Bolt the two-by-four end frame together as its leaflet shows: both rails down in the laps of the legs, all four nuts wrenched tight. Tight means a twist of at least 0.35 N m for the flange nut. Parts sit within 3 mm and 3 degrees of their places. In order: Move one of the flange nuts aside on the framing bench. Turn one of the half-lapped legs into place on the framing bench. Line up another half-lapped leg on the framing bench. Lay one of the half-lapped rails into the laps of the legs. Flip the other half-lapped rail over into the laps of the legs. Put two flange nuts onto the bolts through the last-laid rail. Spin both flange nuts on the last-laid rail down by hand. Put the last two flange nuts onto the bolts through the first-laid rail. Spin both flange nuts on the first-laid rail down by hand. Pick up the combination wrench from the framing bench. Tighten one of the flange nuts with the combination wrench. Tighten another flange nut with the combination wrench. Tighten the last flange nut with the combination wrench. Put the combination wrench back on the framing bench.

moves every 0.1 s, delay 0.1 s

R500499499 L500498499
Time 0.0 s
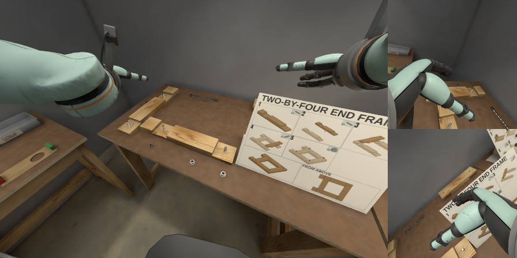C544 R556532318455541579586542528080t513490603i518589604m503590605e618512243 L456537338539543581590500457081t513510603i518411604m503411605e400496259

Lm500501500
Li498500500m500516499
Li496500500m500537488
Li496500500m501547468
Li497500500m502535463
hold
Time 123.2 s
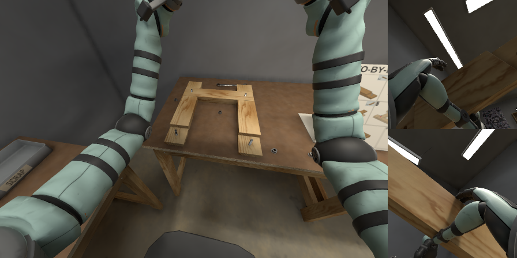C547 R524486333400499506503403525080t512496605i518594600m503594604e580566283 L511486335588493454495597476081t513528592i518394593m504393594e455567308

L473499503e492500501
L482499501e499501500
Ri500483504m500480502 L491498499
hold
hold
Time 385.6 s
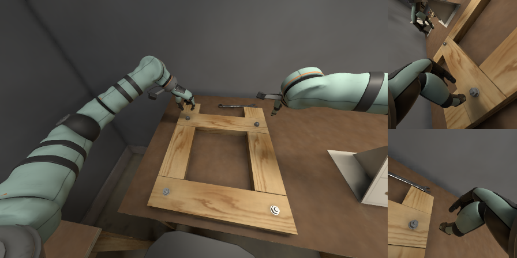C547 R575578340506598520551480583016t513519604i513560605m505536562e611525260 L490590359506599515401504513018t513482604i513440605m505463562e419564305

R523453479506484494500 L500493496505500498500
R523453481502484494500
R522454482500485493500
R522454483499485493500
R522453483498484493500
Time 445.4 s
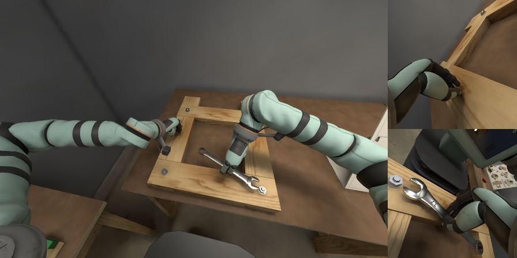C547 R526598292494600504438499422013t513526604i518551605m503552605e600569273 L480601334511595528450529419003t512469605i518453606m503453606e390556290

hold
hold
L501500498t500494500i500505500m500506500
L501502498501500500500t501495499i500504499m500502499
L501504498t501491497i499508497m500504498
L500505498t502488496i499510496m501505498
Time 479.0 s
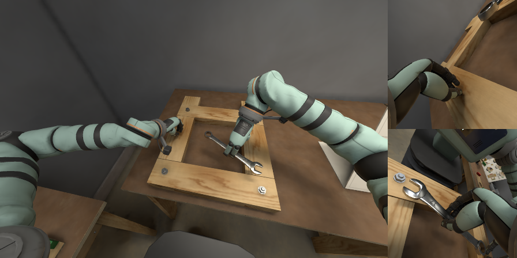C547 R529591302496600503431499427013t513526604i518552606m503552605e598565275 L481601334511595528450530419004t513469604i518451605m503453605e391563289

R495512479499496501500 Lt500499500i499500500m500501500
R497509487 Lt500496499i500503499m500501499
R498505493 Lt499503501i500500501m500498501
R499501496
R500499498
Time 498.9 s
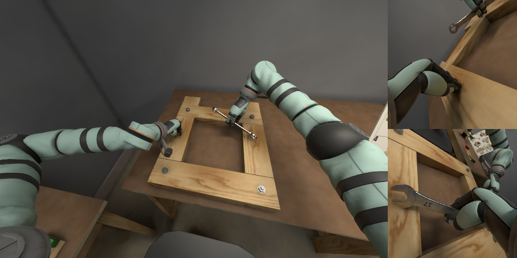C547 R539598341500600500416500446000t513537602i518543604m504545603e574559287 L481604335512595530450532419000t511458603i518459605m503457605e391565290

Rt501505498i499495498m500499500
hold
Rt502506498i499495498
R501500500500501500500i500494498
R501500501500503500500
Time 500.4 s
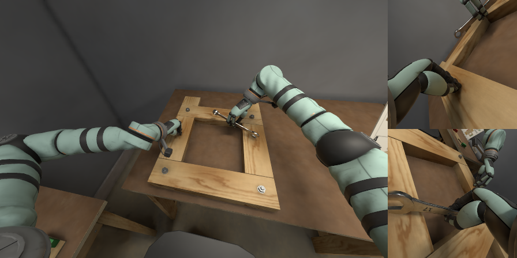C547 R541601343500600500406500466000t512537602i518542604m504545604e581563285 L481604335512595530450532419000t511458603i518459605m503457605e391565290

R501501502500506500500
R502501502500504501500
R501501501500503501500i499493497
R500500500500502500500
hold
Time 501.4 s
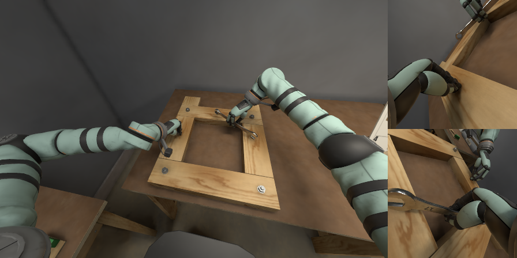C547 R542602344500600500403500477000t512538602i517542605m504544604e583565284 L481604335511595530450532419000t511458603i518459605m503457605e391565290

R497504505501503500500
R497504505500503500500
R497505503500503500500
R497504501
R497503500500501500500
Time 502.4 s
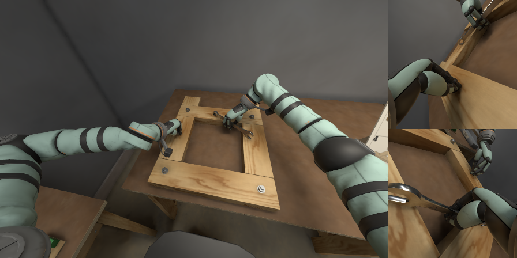C547 R538607345500600500401500483000t510538602i517541604m504545604e581568283 L481604335511595530450532419000t511458603i518459605m503457605e391565290

hold
Rt503506498i500495498
Rt503499500i500501499m500503500
Rt502488502i501512501m500510501
Rt502482502i500516501m500511501
Ri501514501m500510501
Ri499507501
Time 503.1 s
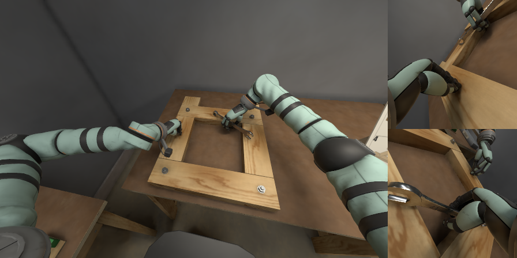C547 R539607345500600500402500483009t512529604i518550605m504553605e581568283 L481604335512595530450532419000t511458603i518459605m503457605e391565290

Ri499503500
hold
hold
R500499500500498500500
R500499500500495500500
R500499500500492500500
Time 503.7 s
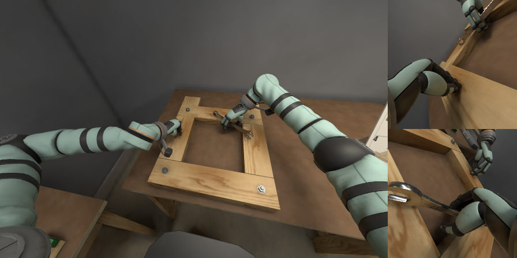C547 R539607345500600500402500482025t513520604i517558605m504558605e581568283 L481604335512595530450532419000t511458603i518459605m503457605e391565290

R500499500500489500500
R500498500500487500500
R501498500500487499500
R500499500500487499500
R500499500500487500500
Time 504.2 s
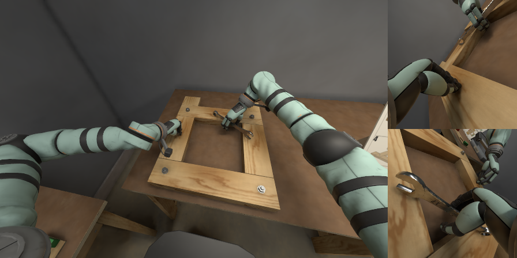C547 R539607345500600500408500461025t513520604i517558605m504558605e573564286 L481604335511595530450532419000t511458603i518459605m503457605e391565290

R500498500500487500500
R500498498500489499500
R500498498500494499500
R500499499
hold
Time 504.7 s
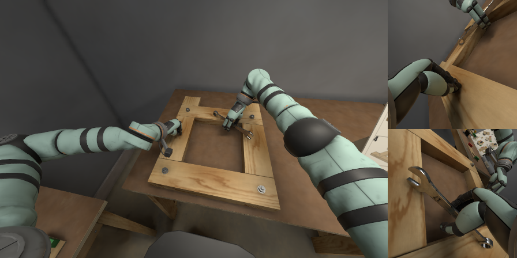C547 R539606345499600500417500444025t513520604i517558605m504558605e560557289 L481604335512595530450532419000t511458603i518459605m503457605e391565290

hold
hold
hold
R500498500501500499500
R500497499502500497500
R501496498503499495500
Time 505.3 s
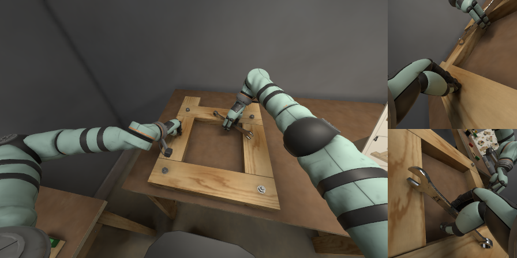C547 R539606345501600501418501443025t513520604i517558605m504558605e562558289 L481604335512595530450532419000t511458603i518459605m503457605e391565290

R500494498505498493500
R499493498506498492500
R499493498506498491500
R500493499506498491500
R500493500505498493500
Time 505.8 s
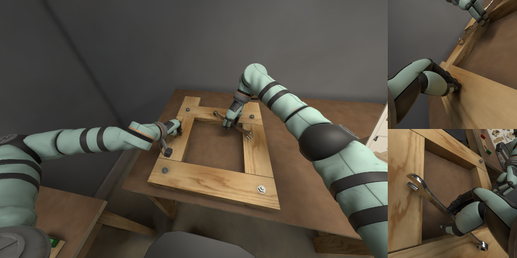C547 R539603344515598511421518442025t513520604i517558605m504558605e571561287 L481604335512595530450532419000t511458603i518459605m503457605e391565290

R499495499503499495500
R499497499502499496500
hold
hold
hold
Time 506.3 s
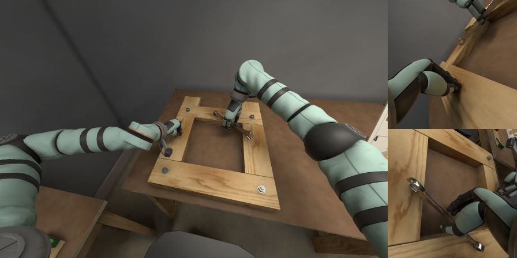C547 R539601344524596518425530441025t513520604i517558605m504558605e573560287 L481604335512595530450532419000t511458603i518459605m503457605e391565290

Rt500504500i500495500m500495500
hold
Rt500504500i500495500m500495500
Rt500503500i500495500m500495500
Rt500503500i500495500m500495500
Rt500503500i500495500m500495500
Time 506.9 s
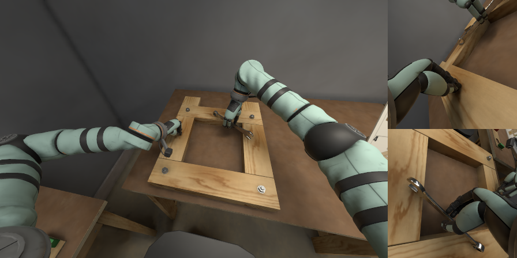C547 R539601344524596517425529441015t513525604i517552605m504552605e573560287 L481604335512595530450532419000t511458603i518459605m503457605e391565290

Rt500503500i500494500m500495500
Rt500503500i500494500m500495500
Rt500504501i500494500m500495500
Rt500502501i500497500m499500500
Rt500504498i500496498m500499499
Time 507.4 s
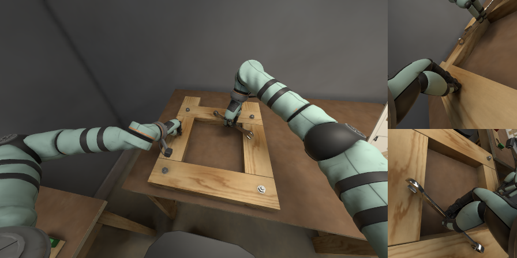C547 R539601344524596517425529441004t513528605i517545606m504545606e573560287 L481604335512595530450532419000t511458603i518459605m503457605e391565290

Rt501510496i500494497m500498498
Rt501513495i499491496m500496498
hold
Rt501512496i499491496m500495498
hold
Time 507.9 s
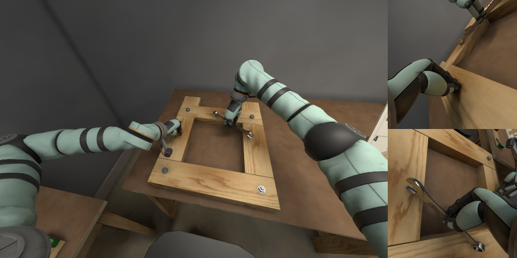C547 R539601344524596517425529441001t513530604i517544605m503545605e573560287 L481604335512595530450532419000t511458603i518459605m503457605e391565290

hold
hold
hold
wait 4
R500498500
R501497500502501498500
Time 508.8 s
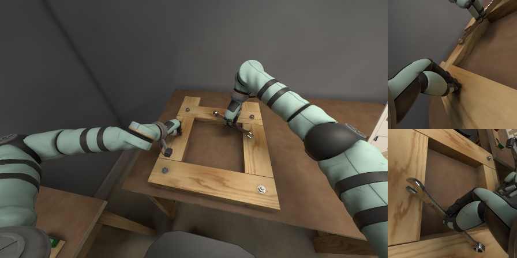C547 R539601344524596517425529441001t513530604i517543605m503544605e573560287 L481604335512595530450532419000t511458603i518459605m503457605e391565290

R501498499503502496500
R501499498504503494500
R501499499505503493500
R501500499505504492500
R501500498505504492500
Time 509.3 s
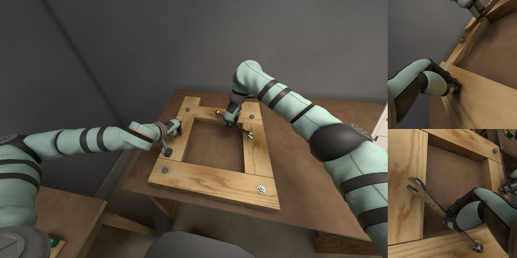C547 R540600343534591523426541447001t513530604i517543605m503544605e576560286 L481604335512595530450532419000t511458603i518459605m503457605e391565290

R501500498505503492500
R501500498505503492500
R501500499504503494500
R501501499503502496500
R500501499502501498500
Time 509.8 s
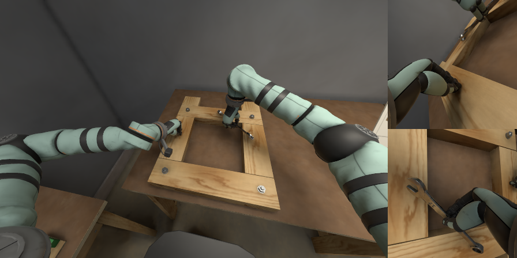C547 R541600342548583529429556456001t513530604i517543605m503544605e578560286 L481604335512595530450532419000t511458603i518459605m503457605e391565290

R500501500
hold
R500499501500500499500
hold
hold
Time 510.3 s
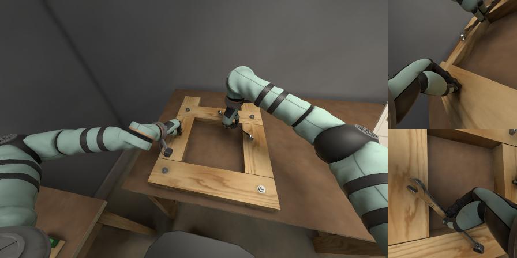C547 R541601342550582529430558458001t513530604i517544605m503544605e578560286 L481604335512595530450532419000t511458603i518459605m503457605e391565290

R500500500
hold
R500500500
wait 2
Rt501509497i500493498m501497499
Rt500503499i500498499m500499499
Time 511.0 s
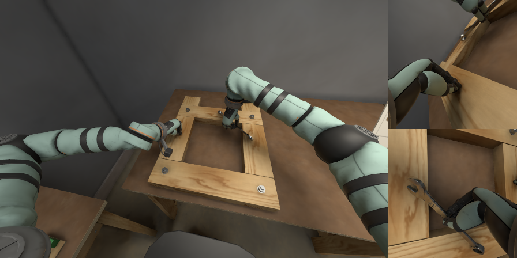C547 R541601342550582529430558458001t513530604i517544605m503544605e578560286 L481604335512595530450532419000t511458603i518459605m503457605e391565290

Rt500499500i500500499m500501500
Rt500498500i500501500
Rt500498500i500502500m500502500
Rt500498500i500502500m500502500
Rt500495500i500507499m500507499
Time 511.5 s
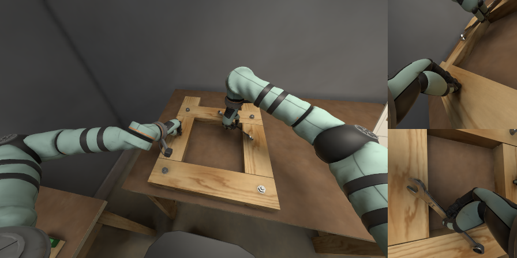C547 R541601342550582529430558458005t513528604i517546606m503546605e578560286 L481604335512595530450532419000t511458603i518459605m503457605e391565290

Rt500489500i500515499m500514500
Rt500488501i500516500m500515500
Rt500492500i500510500m500510500
Rt500497500
hold
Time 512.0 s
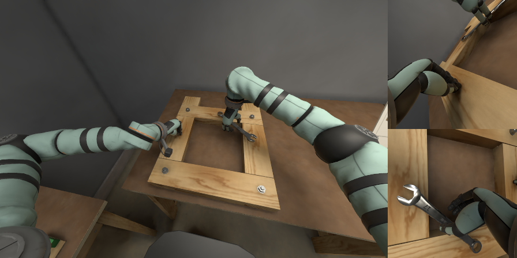C547 R541601342550582529430558458032t512517605i517562605m503562605e578560286 L481604335512595530450532419000t511458603i518459605m503457605e391565290

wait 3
R500500500
R499500500
R498500500499500501500
R498500499
R498500499499500501500
R498500499499500502500
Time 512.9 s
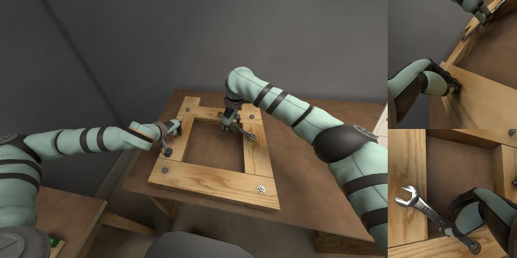C547 R540601342549582529430557457034t512516604i517562605m503563605e578560286 L481604335512595530450532419000t511458603i518459605m503457605e391565290

R497499499499500503500
R498499499498500504500
R499500500496500506500
R501500501494500508500
R501499501493500511500
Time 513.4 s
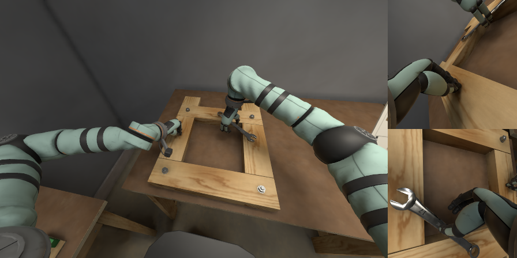C547 R539602341541588524425548455034t512516604i517562605m503563605e578561286 L481604335512595530450532419000t511458603i518459605m503457605e391565290

R501500501493500512500
R502500502493500512500
R502500502493500512500
R501500501493500512500
R501500501493500512500
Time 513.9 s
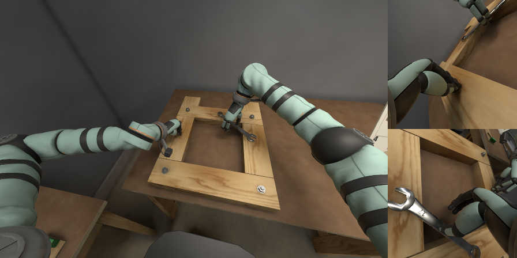C547 R539602341522597513417526450034t512516604i517562605m503563605e578562286 L481604335512595530450532419000t511458603i518459605m503457605e391565290

R502500502493501511500
R502499502493500510500
R501500501495500508500
R500501500497500505500
hold
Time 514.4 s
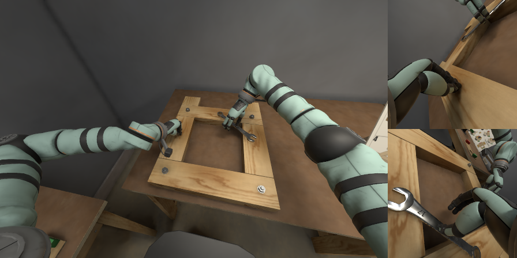C547 R539602342501600500414501449034t513515604i517562605m503563605e574562287 L481604335512595530450532419000t511457603i518459605m503457605e391565290

hold
R500500501t500503500i500498500m500498500
R501498501t500502500i500500501m501500500
R502497501500499500500t500506499i500497500m501498500
R504496503500498500500t501511498i500494499m500497499
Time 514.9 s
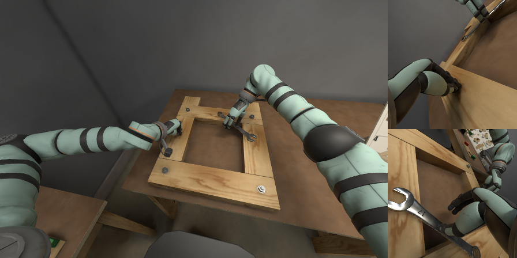C547 R539601342500600500414500448032t513517604i517562605m503562605e573561287 L481604335512595530450532419000t511458603i518459605m503457605e391565290

R507497505500496500500t501513497i500491498m500495499
R508498506500495500500t500497501i500501501m500501501
R508500506501496500500t500499501i500500501m500500501
R506503503501496500500t499493502i500503501e471485504
R503506500
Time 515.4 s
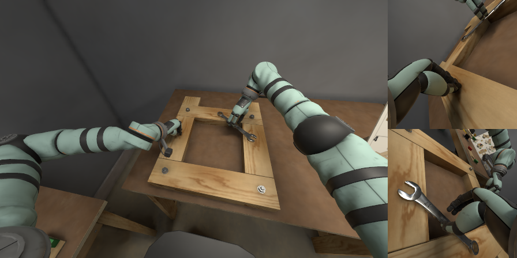C547 R543601345499600501418500442023t513523604i517557605m504560605e566556289 L481604335512595530450532419000t511458603i518459605m503457605e391565290

R500507498
R501506499
R501505499
Re493498501
hold
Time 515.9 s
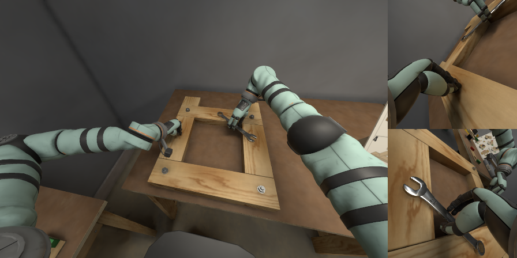C547 R544604344500600501419500441026t512520605i517558605m504559605e562556289 L481604335512595530450532419000t511457603i518459605m503457605e391565290

hold
hold
R499499499t500506500i500495500m500495500e504504500
Re508508499
Ri500495500m500495500
